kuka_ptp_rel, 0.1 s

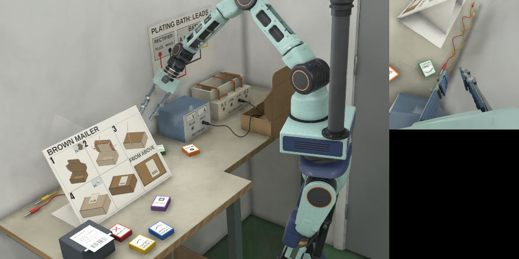R joints 28 42 24 95 33 25 20, 679 16 171, 46 40 -79, 72 35 60, 36. Torso joints 438. Base. Camera -263 1684 993, 37 -82 -43, -93 -37 -8

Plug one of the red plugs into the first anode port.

PTP_REL {A1 -3.94, A2 0.70, A3 -3.81, A4 -3.33, A5 -3.66, A6 4.57, A7 7.37}
